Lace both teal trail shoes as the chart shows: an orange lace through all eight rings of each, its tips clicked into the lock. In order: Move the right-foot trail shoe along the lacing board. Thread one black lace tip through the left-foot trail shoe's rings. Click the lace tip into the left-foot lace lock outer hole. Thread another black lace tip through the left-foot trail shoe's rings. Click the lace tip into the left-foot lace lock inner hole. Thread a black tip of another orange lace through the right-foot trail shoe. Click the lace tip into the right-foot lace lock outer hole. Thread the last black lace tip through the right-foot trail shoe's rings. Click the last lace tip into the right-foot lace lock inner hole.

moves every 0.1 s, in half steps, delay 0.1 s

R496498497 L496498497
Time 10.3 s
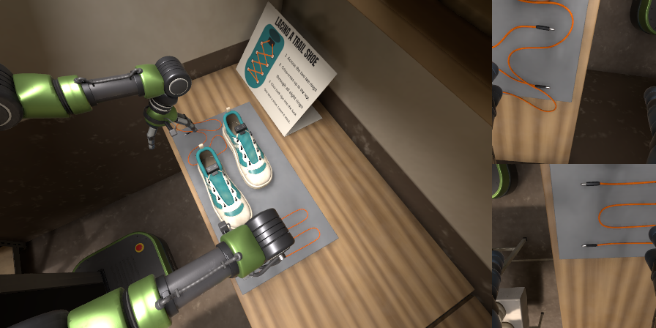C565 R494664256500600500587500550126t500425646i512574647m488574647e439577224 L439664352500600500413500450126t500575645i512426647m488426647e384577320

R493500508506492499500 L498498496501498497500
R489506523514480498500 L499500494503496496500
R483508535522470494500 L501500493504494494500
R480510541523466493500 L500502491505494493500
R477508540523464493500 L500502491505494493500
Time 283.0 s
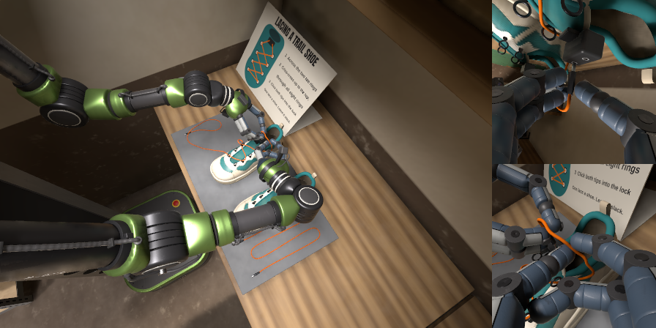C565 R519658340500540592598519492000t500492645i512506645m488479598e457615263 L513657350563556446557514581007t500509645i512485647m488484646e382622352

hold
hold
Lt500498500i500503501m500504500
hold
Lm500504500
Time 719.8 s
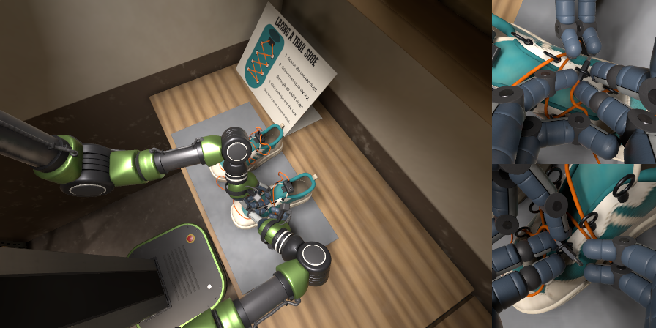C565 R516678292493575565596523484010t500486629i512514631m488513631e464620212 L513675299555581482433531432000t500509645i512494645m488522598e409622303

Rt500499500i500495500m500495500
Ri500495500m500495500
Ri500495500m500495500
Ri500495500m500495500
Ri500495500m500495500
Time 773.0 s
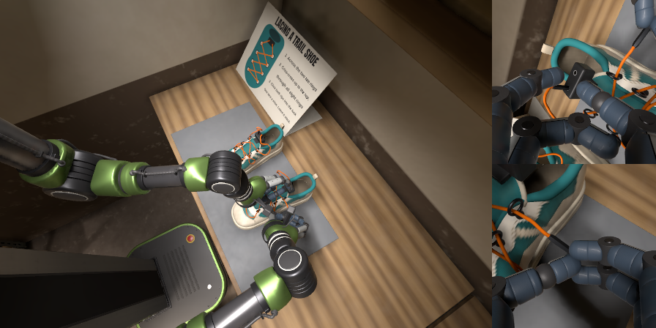C565 R535674285547574548585477452000t500497628i512505631m488504630e451622205 L526658304580555525463577449000t500511646i512483646m488522598e402622300

R501478484481510460500 L508478494458500505500
R499476485480510459500 L508476494454502506500
R499472485480508459500 L508476494454504506500
R499470485480506459500 L508478494454504506500
R498468486480504459500 L507480492456506506500
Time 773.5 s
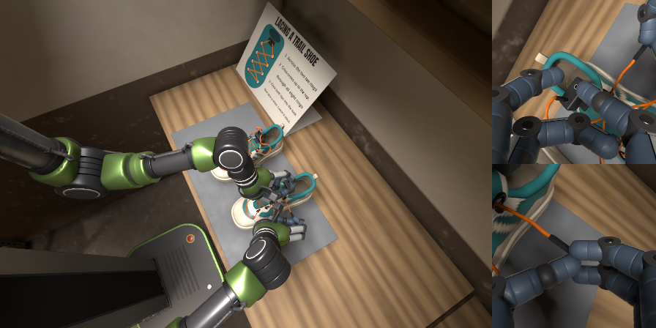C565 R536669282571562534570447452000t500497628i512505631m488504630e443622199 L528654302577563506459556428000t500511646i512483646m488522598e407622301

R498468487480502459500 L506482490456506506500
R498466487482500458500 L504482489456508506500
R498466487482500458500 L504482489454510506500
R499464485485500459500 L504482489455512508500
R500462482486500462500 L506484488457512507500
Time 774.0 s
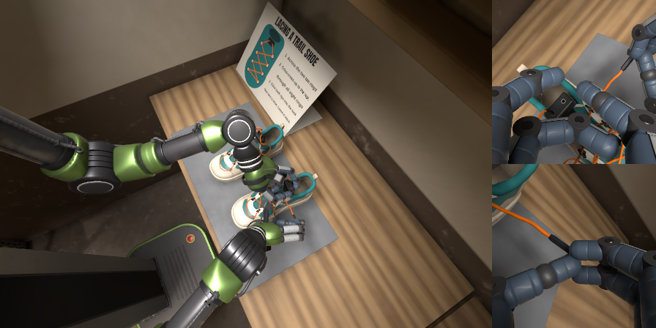C565 R536660278588539525547420462000t500497628i512505631m488504630e438622193 L530650299573564477452525416000t500511646i512483646m488522598e415621305

R500460478490498465500 L506488484458514509500
R501458475491496467500 L506490480458514509500
R501458471492496469500 L504492467456514510500
R504458467494496469500 L502492457457514512500
R507462463499494470500 L502494448460514513500
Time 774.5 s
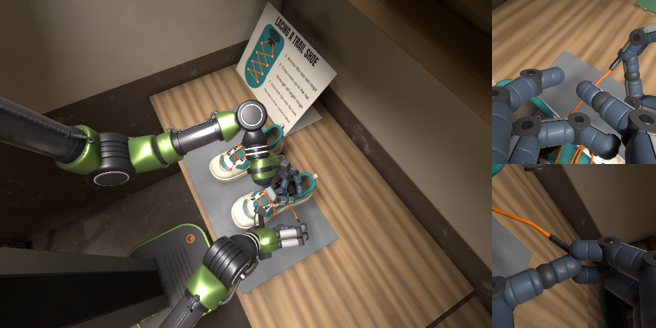C565 R537652274594521525528410468000t500497628i512505631m488504630e435621188 L531648294566559453444497417000t500511646i512483646m488522598e421619308

R507464459500492469500 L500496445460514515500
R508468456503490470500 L501498446460514515500
R508470456504492471500 L501498446459512515500
R505480469504494480500 L500496449459512515500
L499498452461510516500
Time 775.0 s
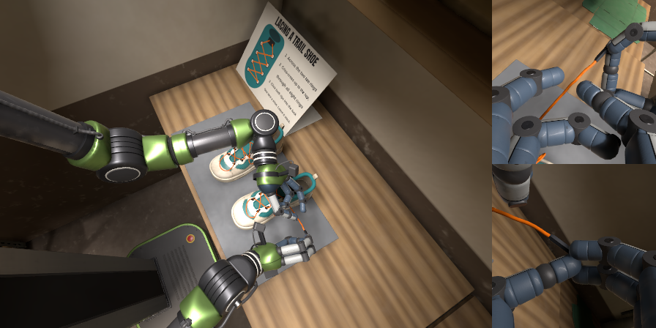C565 R539644265595499531510406468000t500497628i512505631m488504630e426618182 L532647281553546429438464430000t500511646i512483646m488522598e430616310

L499498465472508511500
hold
hold
hold
hold
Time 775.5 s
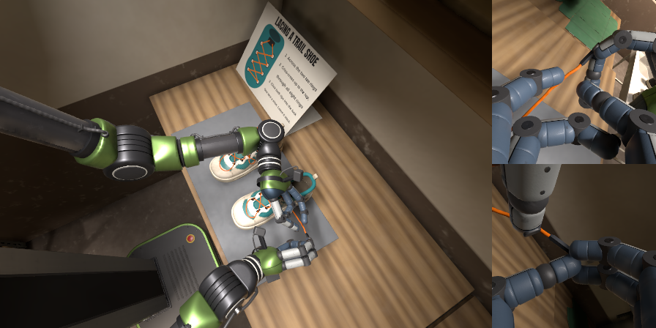C565 R539644264595497532508406468000t500497628i512505631m488504630e425618182 L532647277549540422438453437000t500511646i512483646m488522598e434614310

hold
L500496491503500501500
L505492482508498503500
L507490477511498504500
L506492475510498502500
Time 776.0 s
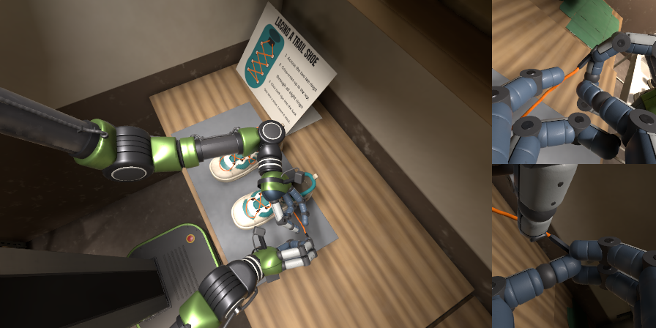C565 R539644264595497532508406468000t500497628i512505631m488504630e425618182 L532646275549543424439454435000t500511646i512483646m488522598e433615309

L507500481
L506506488503500501500
L506508495
L507504501
hold
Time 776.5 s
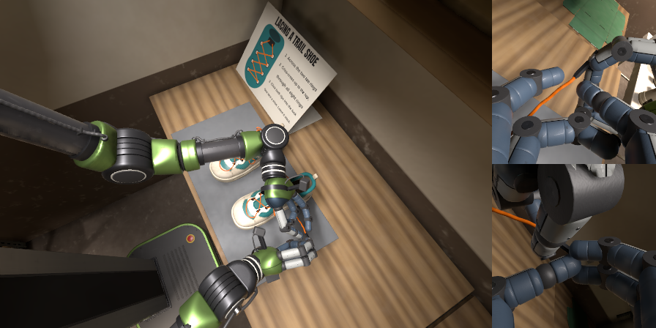C565 R539644264595497532508406468000t500497628i512505631m488504630e425618182 L534647272548546425440455434000t500511646i512483646m488522598e434614308

hold
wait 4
Lt500497499i500504500
hold
Li500504500
Li500504500
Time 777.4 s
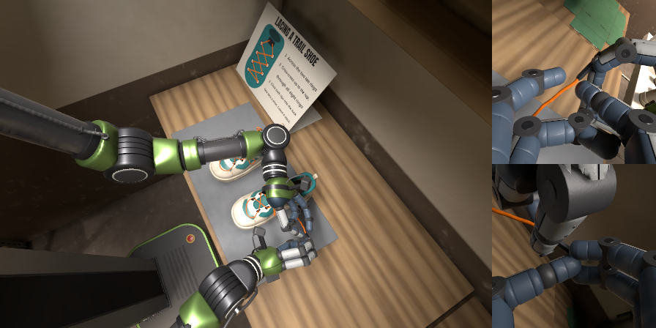C565 R539644264595497532508406468000t500497628i512505631m488504630e425618182 L534647273548546425440455434000t500509645i512485646m488522598e435614308

Lt500499500i500505499
Li500505499
Li500505499
Li500505499
Li500504499
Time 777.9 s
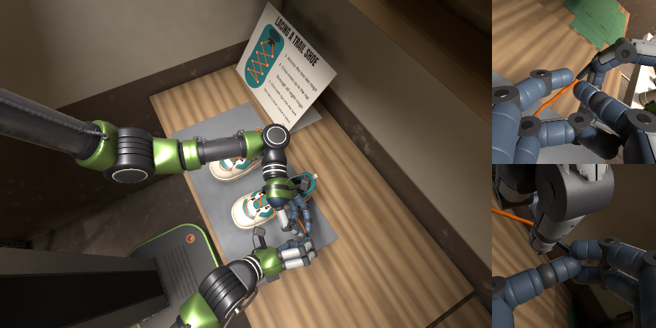C565 R539644264595497532508406468000t500497628i512505631m488504630e425618182 L534647272548546425440455434000t500508645i512491646m488522598e435614308

hold
hold
Rt500500499i500499499m500499500
Rt500495501i500503500m500504501
Rt500489502i500508500m500509501
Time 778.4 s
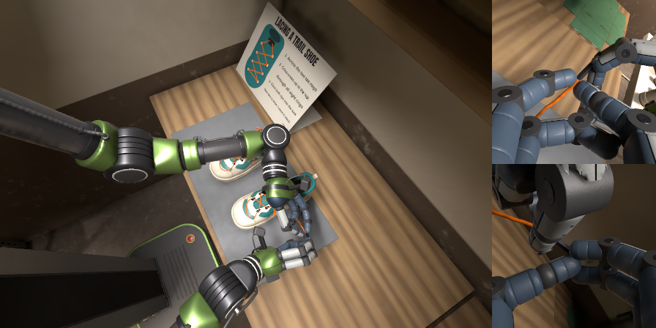C565 R539644264595497532508406468000t500496628i512505630m488505630e425618182 L534647273548546425440455434000t500508645i512493645m488522598e435614308

Rt500488501i500510500m500511500
Rt500491501m500508500
hold
hold
hold
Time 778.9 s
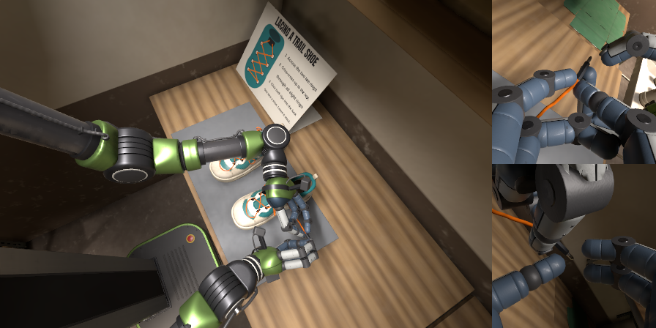C565 R539644264595497532508406468014t500484630i512515631m488515630e425618182 L534647272548546425440455434000t500508645i512494645m488522598e435614308

hold
hold
hold
hold
R495498498
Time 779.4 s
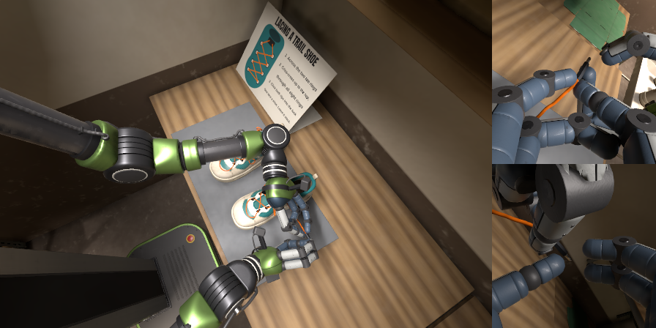C565 R539644264595497532508406468015t500484630i512515631m488515630e425618182 L534647273548546425440455434000t500508645i512494645m488522598e435614308

R490496494
R484496490
R482496486
R481494485
R484492481
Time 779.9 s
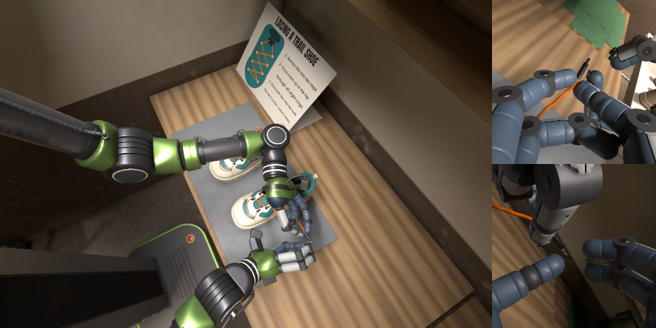C565 R537644263595498532508406468015t500484630i512515631m488515630e424617181 L534647272548546425440455434000t500508645i512494645m488522598e435614308

R487492482
hold
hold
hold
hold
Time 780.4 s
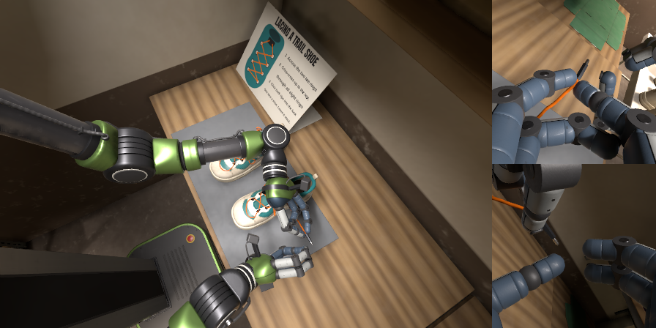C565 R536643260595497532508406468015t500484630i512515631m488515630e421616179 L534647272548546425440455434000t500508645i512494645m488522598e435614308

hold
hold
hold
R499502503506502508500 L499504503510502489500
R502506508510504517500 L501510506521504479500
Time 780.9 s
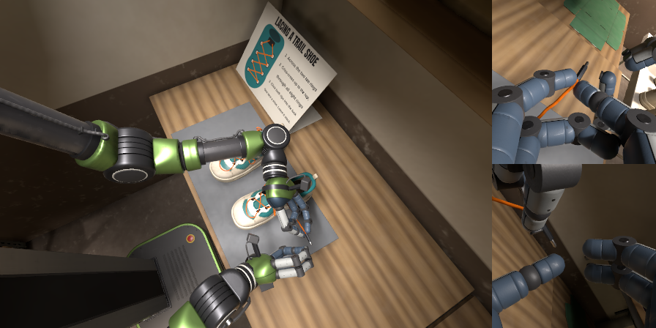C565 R536643260595497532508406468015t500484630i512515631m488515630e421616179 L534647273548546425440456434000t500508645i512494645m488522598e435614308

R505506511514506524500 L503514510530506470500
R506506513515506526500 L503514512534506468500
R505506511515506526500 L503514512534508468500
R503508512515506526500 L503514512534510468500
R503508512515506526500 L503514512534510468500
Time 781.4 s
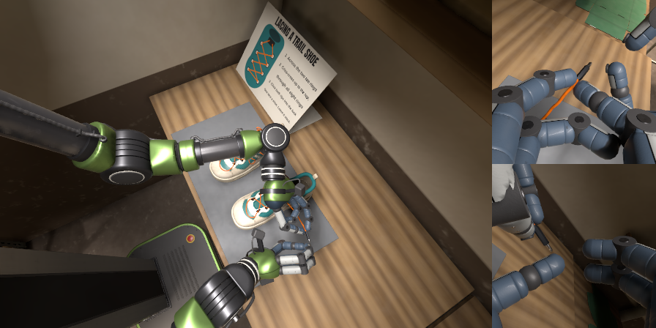C565 R537645262595511528523412458015t500484630i512515631m488515630e423617181 L536650275555550433430485430000t500508645i512494645m488522598e433615308

R503508512515504526500 L504514513534512470500
R505508511515504526500 L504514513533514471500
R505506511515504526500 L506512513534516473500
R505506511513504527500 L505512511534516473500
R505508511513504527500 L505510511534516473500
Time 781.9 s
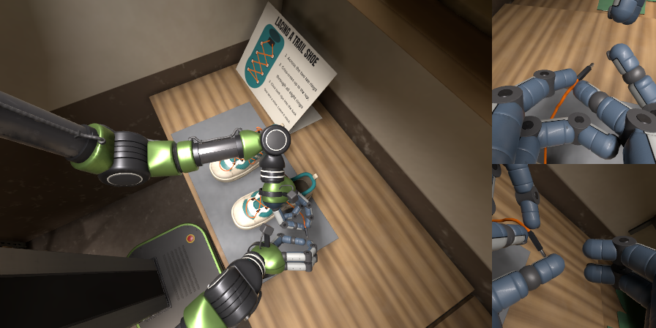C565 R538647265593526527537423447015t500484630i512515631m488515630e426619185 L537654278561552440424517438000t500508645i512494645m488522598e432615307

R505508511513504527500 L503508512534518473500
R505508511516502528500 L502506514534518475500
R505508511516502528500 L501504515534520475500
R505508511514502529500 L502502517534520475500
R505508511513502527500 L501500515533520475500
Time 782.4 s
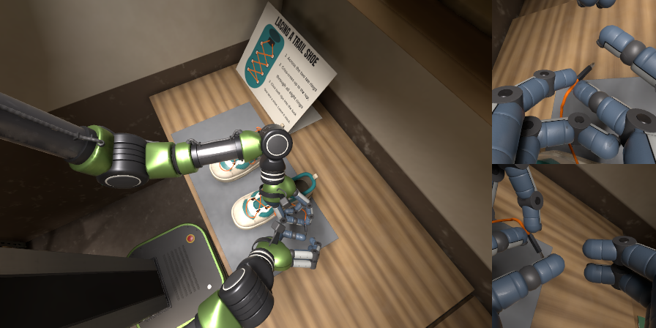C565 R539650267586542528550439439015t500484630i512515631m488515630e430620190 L538655281563555445423546456000t500508645i512494645m488522598e432616306

R505506511513500527500 L502496517533520477500
R507508510513500527500 L499494516533522477500
R507508510513498527500 L500492518533522477500
R507508510513498527500 L500490518534522479500
R505508511514498529500 L500488518534522479500
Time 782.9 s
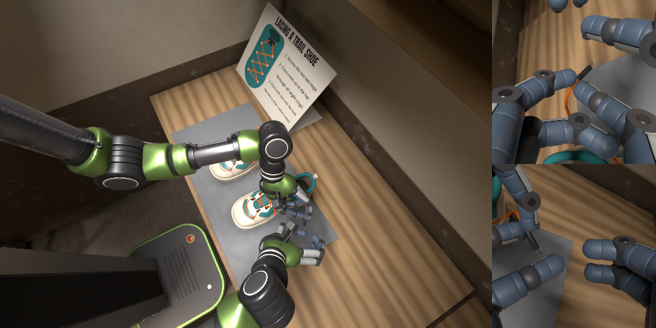C565 R541652270575557534562458434015t500484630i512515631m488515630e436622196 L539655285564557449428568485000t500508645i512494645m488522598e430616305

R507508510514498529500 L497488517535524481500
R507508510514498529500 L497488517535524481500
R506508508513496527500 L497488517536524483500
R506508508513496527500 L497486517536524483500
R504508509513494527500 L497486517537526484500
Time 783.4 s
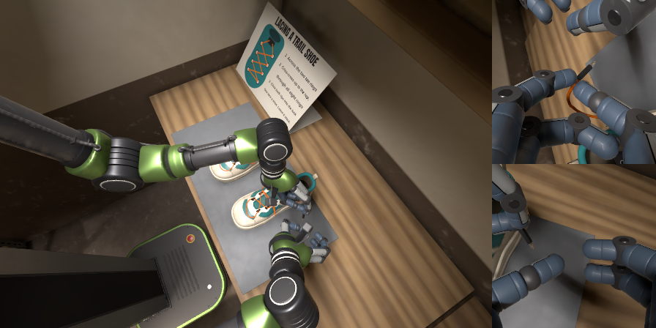C565 R542654272563567541569476432015t500484630i512515631m488515630e441622199 L539653289564560452437577514000t500508645i512494645m488522598e429617304

R507508510513494527500 L497486517536526487500
R507508510513492527500 L496488515537526489500
R507508510511492528500 L496488515537526489500
R506508508511492528500 L496488515538526491500
R506508508511492528500 L499486516537526493500
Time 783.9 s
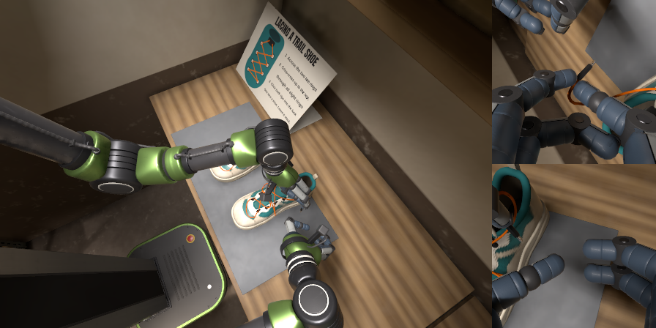C565 R544656274546574550575498434015t500484630i512515631m488515630e450622203 L539650292561567457451574545000t500508645i512494645m488522598e429617303

R506508508513492527500 L498486514538526495500
R506508508513490527500 L498488514539526497500
R506508508511490528500 L497490512538526500500
R506508508510490526500 L497490512538526500500
R506508508510492526500 L497490512537526502500
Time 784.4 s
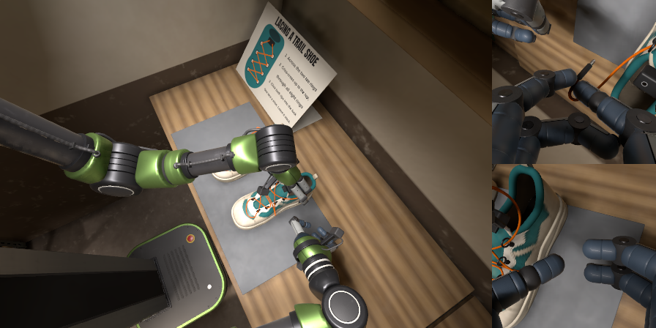C565 R545659276525576560578521441015t500484630i512515631m488515630e462621207 L538648296554577466465557575000t500508645i512494645m488522598e430616301

R506508508510492526500 L497492512538524504500
R503506507511490528500 L493496519531520505500
R505506506511490528500 L491500527524516504500
R505506506509490529500 L485506538
R503506507509492527500 L481510544506504499500
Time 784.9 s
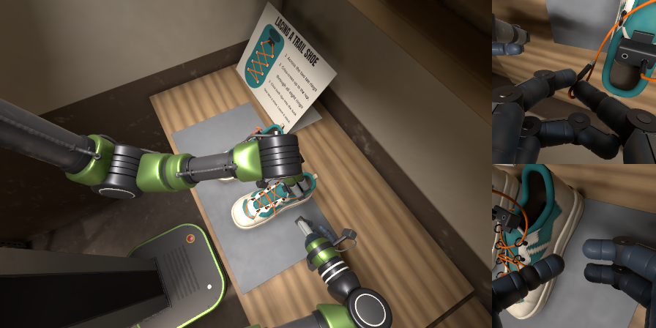C565 R546660278507575566576539448015t500484630i512515631m488515630e471619208 L538648300548585476476539589000t500508645i512494645m488522598e432616299

R503506507509492527500 L483516539
R503506507509492527500 L486518527
R503502505505494520500 L491514513
hold
hold
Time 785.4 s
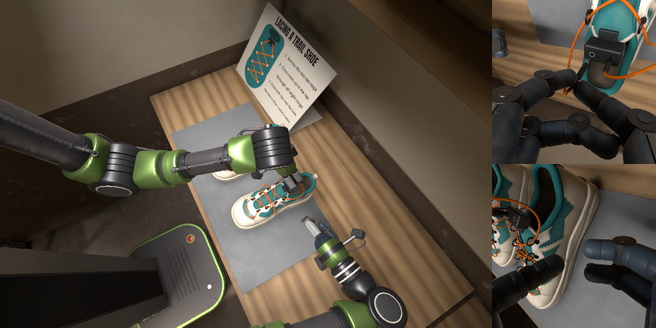C565 R547662279490571570570555454015t500484630i512515631m488515630e482615211 L535651306548585477477538589000t500508645i512494645m488522598e428617301

hold
hold
hold
hold
R496500502
L496498502
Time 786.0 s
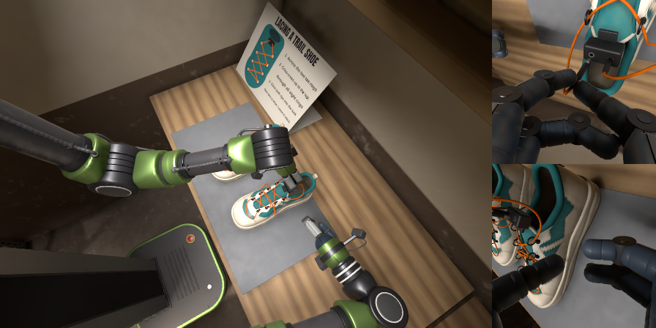C565 R547662279489571570569556454015t500484630i512515631m488515630e483614211 L535651306548585477477538589000t500508645i512494645m488522598e428617301

hold
hold
hold
L497502499499500498500
L497504499497500495500
L496506500497500493500
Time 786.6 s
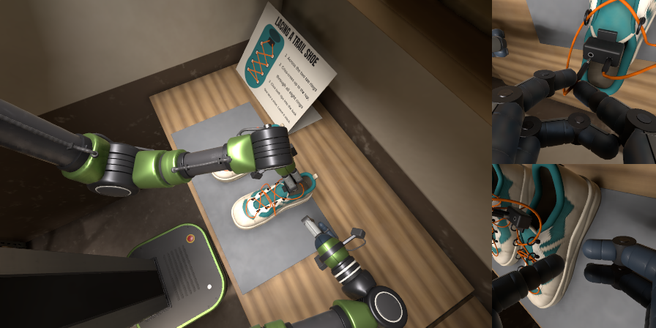C565 R547662279489571570569556454015t500484630i512515631m488515630e483614211 L535651306548584476477538589000t500508645i512494645m488522598e428617301

L494506501496500491500
hold
hold
hold
L498500501499500498500
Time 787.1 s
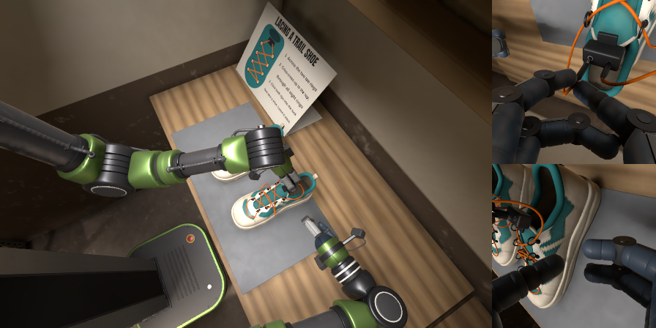C565 R547662279489571570569556454015t500484630i512515631m488515630e483614211 L534652306552582475478541589000t500508645i512494645m488522598e425618301

L498500501498500496500
hold
hold
L497498499499500498500
hold
hold
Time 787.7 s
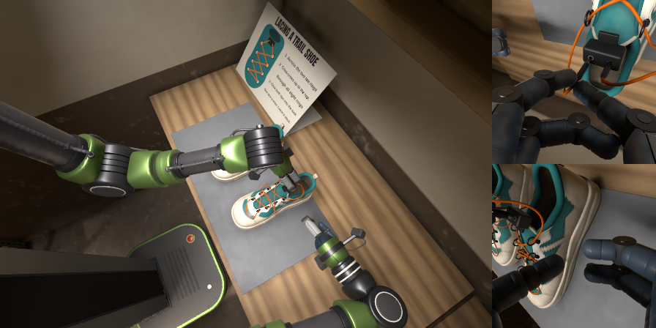C565 R547662279489571570569556454015t500484630i512515631m488515630e483614211 L535653306553580474479542588000t500508645i512494645m488522598e424618301

hold
hold
L496498502
hold
L496498502503500501500
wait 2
L497500499
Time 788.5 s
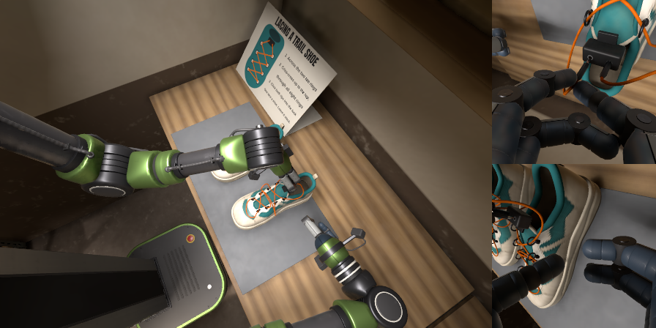C565 R547662279489571570569556454015t500484630i512515631m488515630e483614211 L534653307553581475479541589000t500508645i512494645m488522598e424618301

hold
hold
hold
L497500499
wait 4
L497500499
hold
L497502499
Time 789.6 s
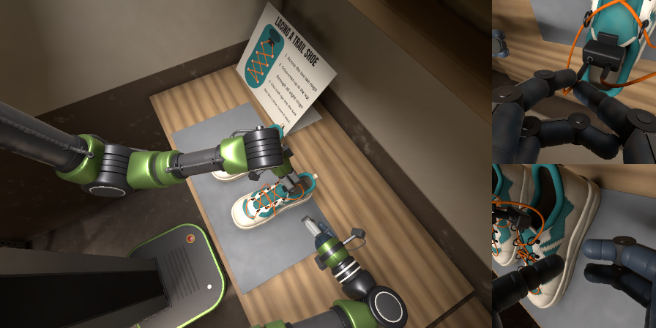C565 R547662279489571570569556454015t500484630i512515631m488515630e483614211 L534653306553581475479541589000t500508645i512494645m488522598e424618301

L498502501
hold
L498502501
hold
hold
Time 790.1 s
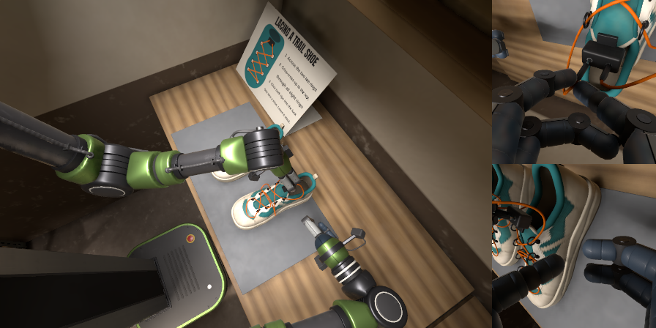C565 R547662279489571570569556454015t500484630i512515631m488515630e483614211 L534653306553581475479541589000t500508645i512494645m488522598e424618301

Li500503499
Li500505498
Li500506497
L496498497510500497500i500506497
L496498495522500494500i500506497
L495498494531500492500t500499500
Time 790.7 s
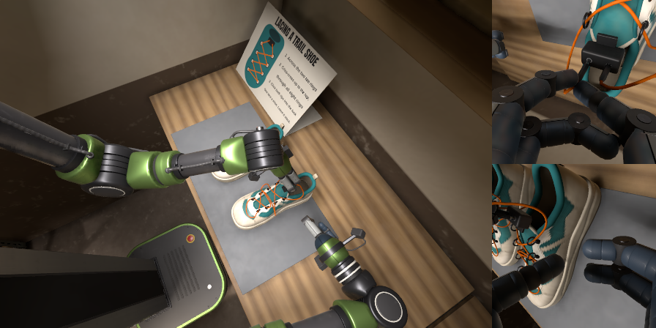C565 R547662279489571570569556454015t500484630i512515631m488515630e483614211 L534654306553581476479541589000t500508645i512495644m488522598e424618301

L497498493533500491500
L497498493533500491500t500498500
L497500495533500491500t500497499
L496500495535500490500i500504498
L496500495535500490500t500496498
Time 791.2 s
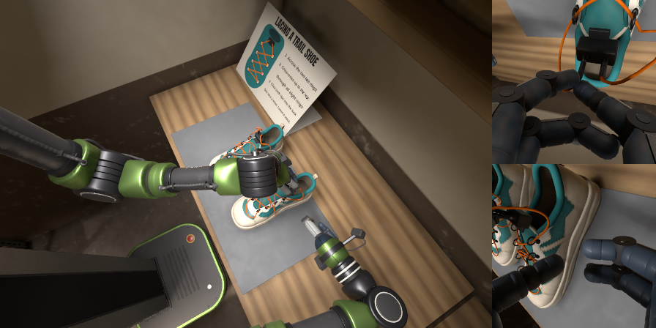C565 R547662279489571570569556454015t500484630i512515631m488515630e483614211 L534653305558581495481520596000t500508645i512496644m488522598e420619298

L497500493535500490500
L497500493534500492500
L497502495534500492500
L497502495533500491500
L496502495533500491500t500501500i500499501
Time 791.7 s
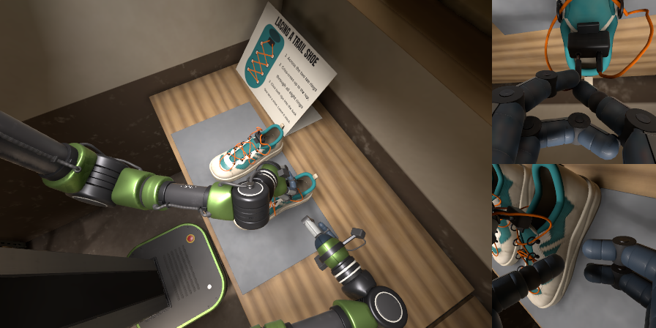C565 R547662279489571570569556454015t500484630i512515631m488515630e483614211 L534653305563576515482496598000t500507645i512496644m488522598e418620296

L496502495533500491500
L496502495535500490500
L497504495535500490500t500499500
L497504495533498491500i500499501
L498504496531498492500
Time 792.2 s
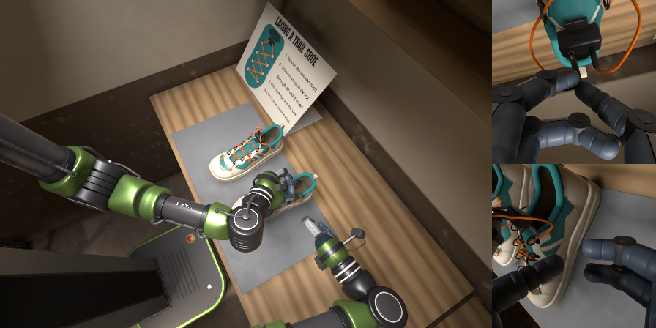C565 R547662279489571570569556454015t500484630i512515631m488515630e483614211 L534654304568564535480470593000t500509646i512496644m488522598e417620294

L496502497522500494500
hold
L496500502504500498500t500498499i500502499
Li500503498
Li500504498
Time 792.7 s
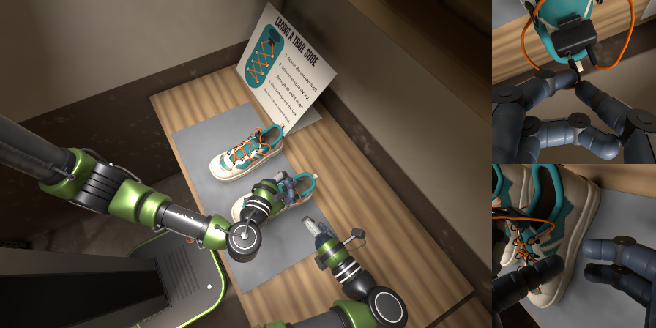C565 R547662279489571570569556454015t500484630i512515631m488515630e483614211 L534654303570557542479460589000t500509646i512494645m488522598e417620293

Li500506497
L498500501
L498502501
L498504501
L498506501i500505498
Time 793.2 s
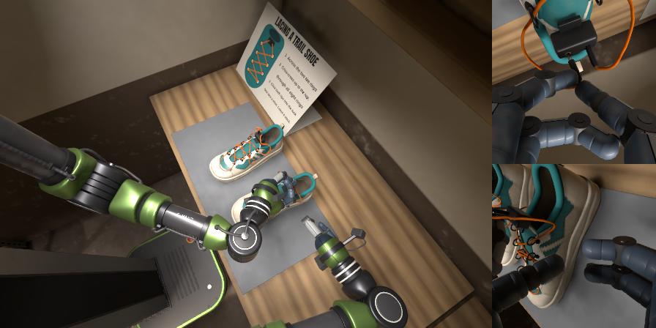C565 R547662279489571570569556454015t500484630i512515631m488515630e483614211 L534654303570557543479460589000t500510646i512495644m488522598e417620293

L496508502t500497499i500504499
L496508502t500495498
L497510504t500492497i500503500
L499510503t500491496i500502500
L499512503
